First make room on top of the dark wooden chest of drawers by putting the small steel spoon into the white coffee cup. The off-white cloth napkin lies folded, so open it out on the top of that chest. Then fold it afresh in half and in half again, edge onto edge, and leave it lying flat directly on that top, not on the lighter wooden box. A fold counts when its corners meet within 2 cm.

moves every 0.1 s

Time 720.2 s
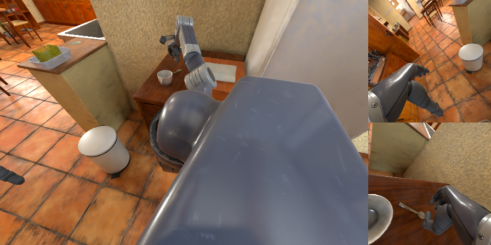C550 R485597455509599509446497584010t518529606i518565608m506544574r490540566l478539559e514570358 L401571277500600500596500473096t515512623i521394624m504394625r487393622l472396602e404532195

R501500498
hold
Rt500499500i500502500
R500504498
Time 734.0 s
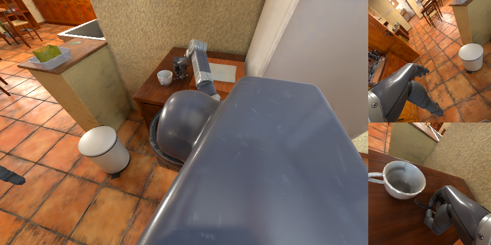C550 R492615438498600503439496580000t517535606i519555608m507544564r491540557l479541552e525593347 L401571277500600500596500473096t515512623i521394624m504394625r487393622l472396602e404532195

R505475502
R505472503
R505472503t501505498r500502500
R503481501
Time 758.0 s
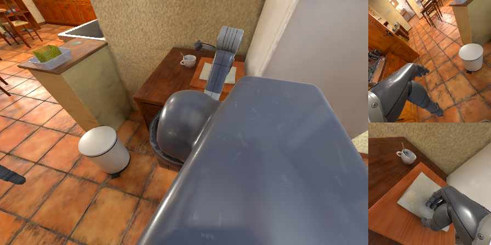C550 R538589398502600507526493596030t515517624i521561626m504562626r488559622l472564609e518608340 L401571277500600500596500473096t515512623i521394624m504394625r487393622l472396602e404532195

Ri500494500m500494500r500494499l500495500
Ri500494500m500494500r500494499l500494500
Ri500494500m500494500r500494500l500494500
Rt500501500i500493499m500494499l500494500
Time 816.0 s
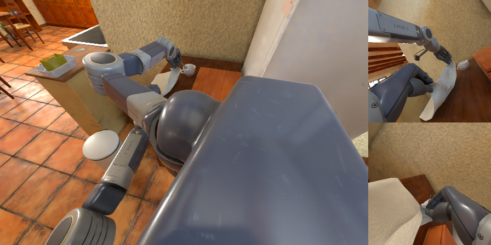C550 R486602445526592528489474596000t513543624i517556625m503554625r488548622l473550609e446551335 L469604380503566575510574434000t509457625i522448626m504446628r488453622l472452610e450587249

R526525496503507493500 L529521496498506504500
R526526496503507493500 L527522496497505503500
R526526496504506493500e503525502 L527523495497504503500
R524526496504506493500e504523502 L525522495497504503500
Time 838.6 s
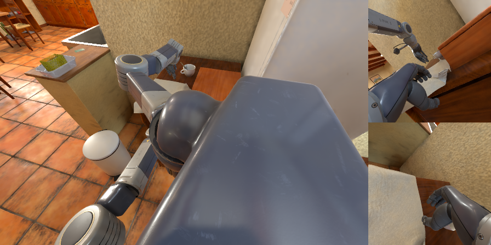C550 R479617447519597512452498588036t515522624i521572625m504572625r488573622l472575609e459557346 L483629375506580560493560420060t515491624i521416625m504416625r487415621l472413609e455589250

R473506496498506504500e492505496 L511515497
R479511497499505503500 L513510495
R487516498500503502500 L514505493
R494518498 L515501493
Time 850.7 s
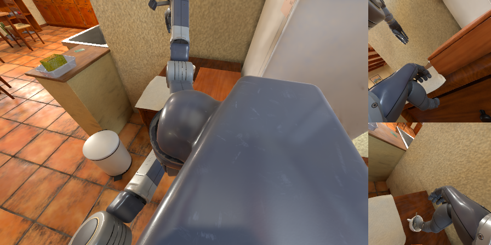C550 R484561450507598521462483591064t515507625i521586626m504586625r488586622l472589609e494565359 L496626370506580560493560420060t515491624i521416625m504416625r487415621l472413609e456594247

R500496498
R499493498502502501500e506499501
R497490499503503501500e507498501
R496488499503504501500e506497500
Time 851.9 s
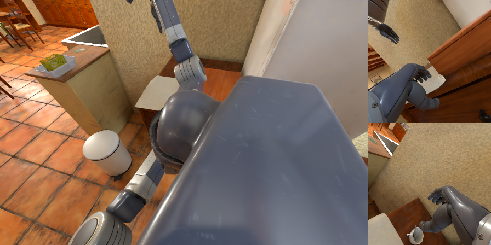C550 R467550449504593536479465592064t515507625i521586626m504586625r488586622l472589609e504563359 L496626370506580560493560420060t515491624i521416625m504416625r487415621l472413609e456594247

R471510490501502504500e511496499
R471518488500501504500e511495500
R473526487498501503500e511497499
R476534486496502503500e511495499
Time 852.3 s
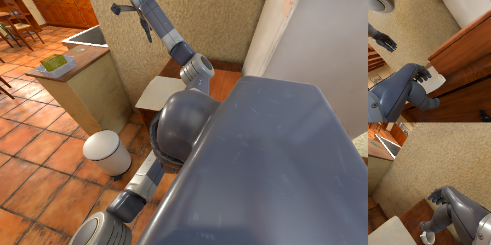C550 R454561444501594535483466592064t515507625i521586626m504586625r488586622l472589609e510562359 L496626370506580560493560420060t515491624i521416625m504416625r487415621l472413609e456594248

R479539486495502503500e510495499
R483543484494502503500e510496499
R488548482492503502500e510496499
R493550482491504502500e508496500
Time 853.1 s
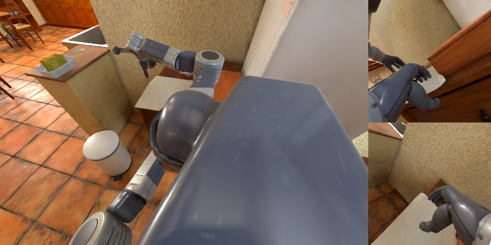C550 R448602429500599513497487599064t515507625i521586626m504586625r488586622l472589609e518557357 L496626370506580560493560420060t515491624i521416625m504416625r487415621l472413609e456594247

R510536484492506500500e503496499
R510531485493505500500e503498499
R509525487495504500500e503499499
R508518490496503500500e501501500
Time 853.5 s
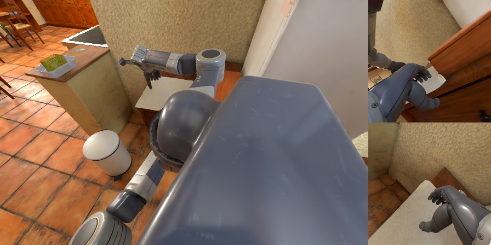C550 R452616423500600503504497600064t515507625i521586626m504586625r488586622l472589609e520556357 L496626370506580560493560420060t515491624i521416625m504416625r487415621l472413609e456594247

R506511493498503500500e500500500
R503505496499502500500
R501500498
hold
hold
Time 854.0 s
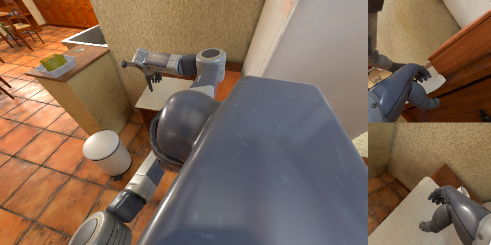C550 R453618422500600502506498600064t515507625i521586626m504586625r488586622l472589609e520556356 L496626370506580560493560420060t515491624i521416625m504416625r487415621l472413609e456594248

R501502499
R501507498
R501513498
R502516499500499500500
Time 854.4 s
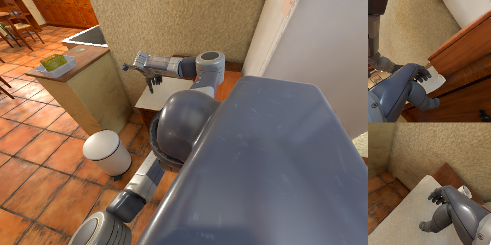C550 R453621422500600502506498600064t515507625i521586626m504586625r488586622l472589609e520558357 L496626370506580560493560420060t515491624i521416625m504416625r487415621l472413609e456594248

R502516499
R502515499
R501512498
R500509498
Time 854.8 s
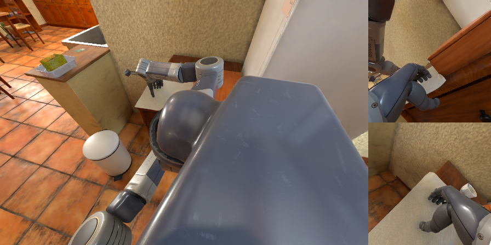C550 R453629422500600501505499600064t515507625i521586626m504586625r488586622l472589609e520562357 L496626370506580560493560420060t515491624i521416625m504416625r487415621l472413609e456594248

R500505498
R501502498e497499501
R501501498t500501500
R501501499
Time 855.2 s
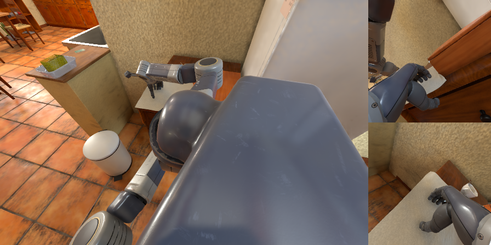C550 R453631422500600502505498600064t515507625i521586626m504586625r488586622l472589609e520563357 L496627370506580560493560421060t515491624i521416625m504416625r487415621l472413609e456594248

hold
hold
R499501498
R496501498
R491502497
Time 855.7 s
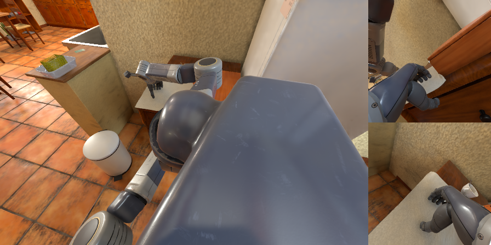C550 R452631422500600501505499600064t513507624i521586626m504586625r488586622l472589609e519563357 L496627370506580560493560420060t515491624i521416625m504416625r487415621l472413609e456594248

R487502495t502501500
R485502494t503500500
R485503495501501500500t504500500
R487503495
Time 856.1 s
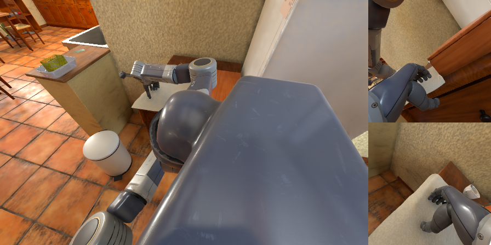C550 R446631421500600501506499600064t512508624i521586626m504586625r488586622l472589609e514564358 L495626370506580560493560421060t515491624i521416625m504416625r487415621l472413609e456594248

R489503495t505500500
R492503496
R495503497t506499500
hold
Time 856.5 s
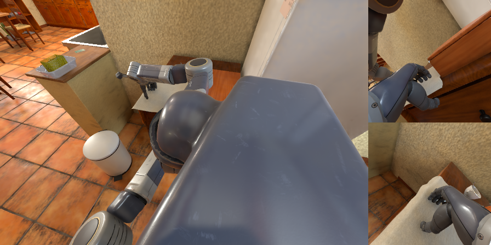C550 R443631420500600501506499600063t514508624i521586626m504586625r488586622l472589609e512564359 L495626370506580560493560421060t515491624i521416625m504416625r487415621l472413609e456594248

R498503498
Rt505500501
hold
hold
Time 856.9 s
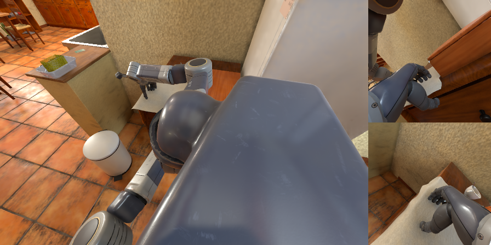C550 R443631420500600501506499600064t515508624i521586626m504586625r488586622l472589609e511564359 L495626370506580560493560421060t515491624i521416625m504416625r487415621l472413609e456594248

hold
Rt504499501
hold
hold
hold
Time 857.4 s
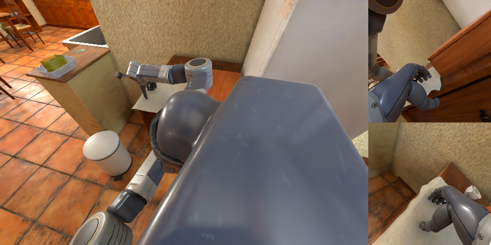C550 R443631420500600501506499600064t515508625i521586626m504586625r488586622l472589609e511564359 L495626370506580560493560421060t515491624i521416625m504416625r487415621l472413609e456594248

Rt502501500m500499500r500496500l500497500
Rt501507500i500497500m500498500r500495500l500494500
Rt501515499i500493500m500496500
Rt501516499i500492500m500495500
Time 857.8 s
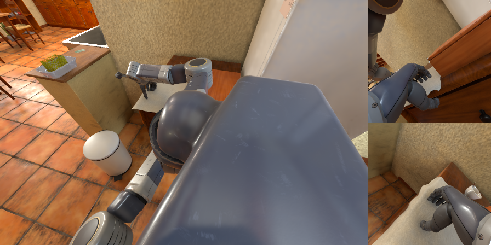C550 R443631420500600501506499600055t514512625i521581626m504584625r488582622l472583609e511564359 L495626370506580560493560421060t515491624i521416625m504416625r487415621l472413609e456594248

Rt502512499r500497500l500497500
Rt501507499i500496499m500494499r500493500l500494500
Rt501503500m500495500r500492500l500492500
Rt501501500m500496500
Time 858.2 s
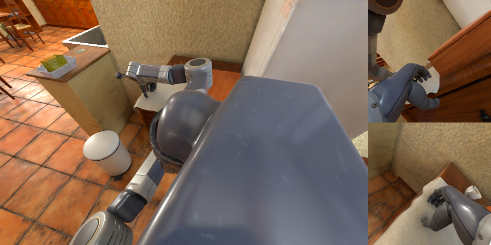C550 R443631420500600501506499600043t515519624i521576625m504577625r488574622l472576609e511564359 L496626370506580560493560421060t515491624i521416625m504416625r487415621l472413609e456594248

R501503499i500499500r500496499l500496500
Rm500498500
Rr500498500l500498500
hold
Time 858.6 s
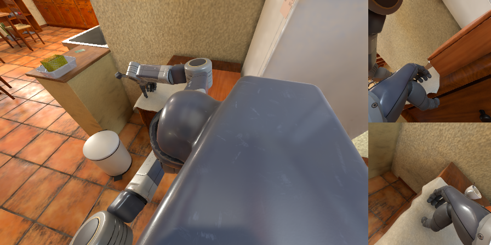C550 R443631420500600501506499600042t515519624i521576625m504575625r488571622l472573609e511564359 L496626370506580560493560421060t515491624i521416625m504416625r487415621l472413609e456594248

Rt500500501r500499500
R501503499
Rr500499500
Rm500499500l500499500
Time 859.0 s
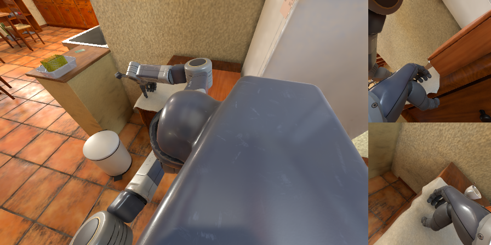C550 R443631420500600501506499600041t515519624i521576625m504575625r488570622l472573609e511564359 L496626370506580560493560421060t515491624i521416625m504416625r487415621l472413609e456594248

R501504499i500499500r500499500
hold
hold
Rl500499500
R501503499
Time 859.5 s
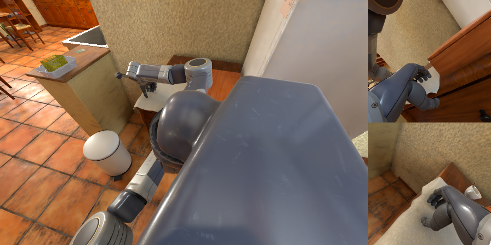C550 R443631420500600501506499600041t515519624i521575625m504574625r488570621l472571609e511564359 L496626370506580560493560421060t515491624i521416625m504416625r487415621l472413609e456594248

R501497499501499499500
R502490499501498499500r500499500e503492500
R507476503501496498500m500499500e506485500
R513466506501494497500t500494500i500507501m500507501r500512500l501512500e511483498
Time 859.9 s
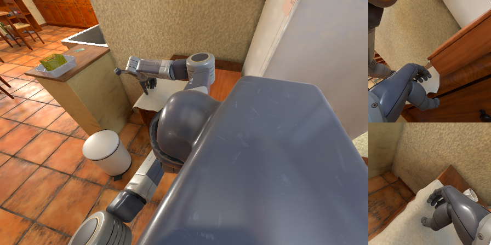C550 R445623421502600502502498600041t515519625i521575625m504574625r488569621l472571609e513560358 L496626370506580560493560420060t515491624i521416625m504416625r487415621l472413609e456594247

R521469512501491496500t500489500i500512501m500513501r500513501l500518500e514484497
R528479518501487494500i500510500m500511500r500513500
R533486521501485493500r500508500l500506499
R535491521502485493500
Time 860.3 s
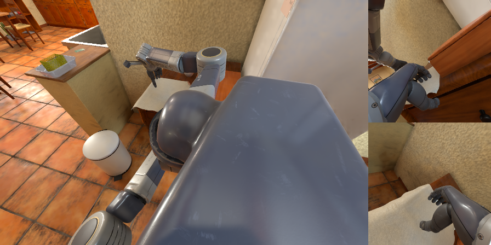C550 R455615428510599504485497599062t515508625i521586625m504586625r488584622l472589609e521555357 L496626370506580560493560420060t515491624i521416625m504416625r487415621l472413609e456594248

R536495518503485493500r500503500
R537498514503485494500
R538499512504485495500e525503490
R538500512504485495500e523504490
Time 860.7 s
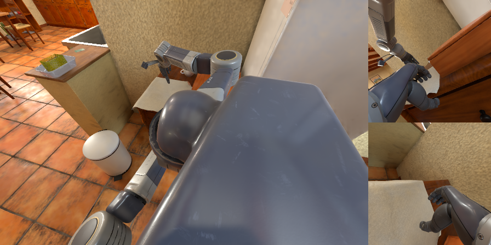C550 R474615437518598513460495591063t515508625i521586625m504586625r488587622l472589609e531556353 L496626370506580560493560421060t515491624i521416625m504416625r487415621l472413609e456594247

R538501513504485494500e519507491
R538502513504484494500e518510492
R538501513504484494500e516511492
R538501512504485495500e513512493
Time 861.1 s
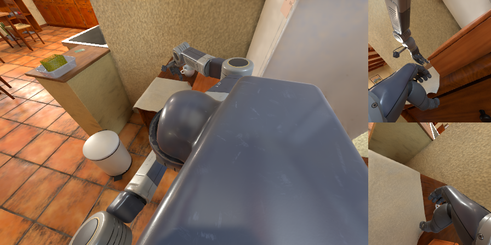C550 R490615443522595523439495579063t515508625i521586625m504586625r488587622l472589609e539559348 L495626370506580560493560420060t515491624i521416625m504416625r487415621l472413609e456594247

R534501510503487495500
R528500509503489496500
R519500506502492497500
R512500502501495498500
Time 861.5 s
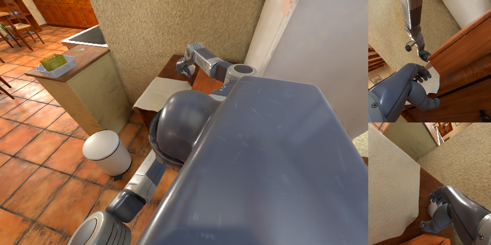C550 R500616448523593529428496570063t515508625i521586625m504586625r488587622l472589609e543563346 L495625370506580560492560421060t515491624i521416625m504416625r487415621l472413609e455594248

R506499500
R502499499500499499500
hold
hold
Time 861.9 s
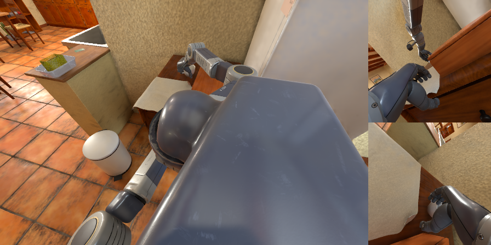C550 R501616448523593530427496568063t515508625i521586625m504586625r488587622l472589609e543564346 L495626370506580560493560420060t515491624i521416625m504416625r487415621l472413609e456594248

R501499498499499499500t500503500i500496500m500497500r500497500l500496500 L500500499
R501499497498497497500t500504500i500495500m500495500r500495500l500494500 L499502499
R501499496496493495500t500504500i500495500m500495500 L498504499
R502500495494490493500t500504500i500495500m500495500r500495500l500495500 L497506499
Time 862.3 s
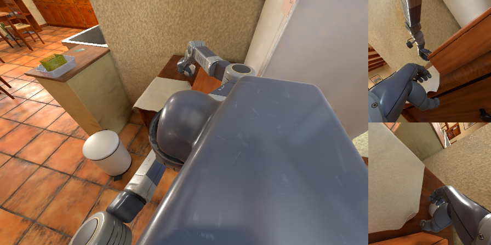C550 R502616447527592527422504563055t515511625i521581625m504581625r488582622l472582609e541563347 L494627370506580560493560420060t515491624i521416625m504416625r487415621l472413609e456594247

R502500494492489491500t500504500i500496500m500496500r500495500 L496506500
R501500494492489490500t500504500 L496507501
R501500494492489491500t500502500m500499500 L497507500
R502503494492489491500t501511498i500493499m500496499 L498508499
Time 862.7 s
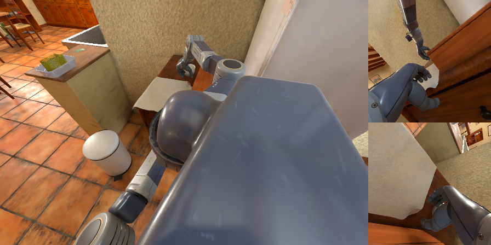C550 R503617445535591521415522547047t515515625i521578625m504578625r488578622l472580609e535562351 L493630371506580560492560421060t515491624i521416625m504416625r487415621l472413609e457595247

R504509495494491493500t500504500i500498500m500498500 L499508500
R504514495497495495500t500499500i500501500m500501500 L500508500
R505516495498497496500m500502501e494504502 L501507499
R505515496499498497500m500501500 L501506499
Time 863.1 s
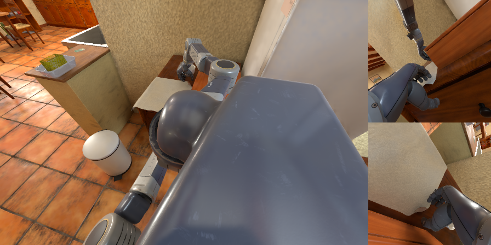C550 R505623444541589520413532539045t515517624i521577625m504578626r488578622l472580609e530563353 L493635371506580560493560420060t515491624i521416625m504416625r487415621l472413609e461597247

R505511496 L501504498
R505509496 L500504498
R504505497500500500500
R503502498 L500501498
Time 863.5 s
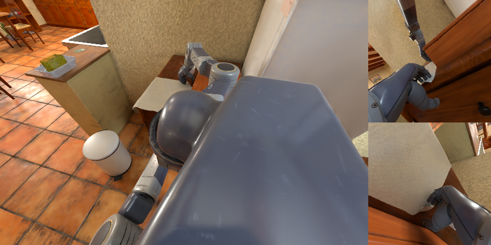C550 R506627443542589520413532538046t515516624i521577625m504577625r488578622l472580609e531565352 L493636372506580560492560421061t515491624i521416625m504415625r487415621l472413609e463598247

hold
R501500499
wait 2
Rt500504500i500497500m500496500r500495500l500496500 L500500498t500495500i500505500m500504500r500504500l500504500
Rt500505500i500496500m500495500l500495500 L500499498m500505500r500505500
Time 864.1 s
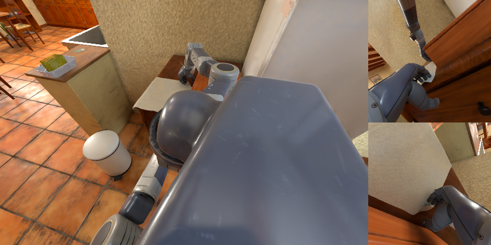C550 R506627443541589520413532538044t515517624i521576625m504576625r488577622l472579609e531565353 L493636372506580560493561421060t515490624i521416625m504415625r487416621l472415609e463598247

R501499499t500505500i500496500m500495500r500494500l500495500 Lt500495500i500505500m500505500r500505500l500504500
Rt500504500i500496500m500495500r500494500l500495500 L499499497t500496500i500505500m500505500r500505500l500504500
R501499498t500504500i500496500m500495500r500494500l500495500 L499499496t499496500i500505500m500505500r500505500l500504500
R502499498t500504500i500496500m500495500r500494500l500495500 L499499497t499496500i500505500m500505500r500505500l500504500
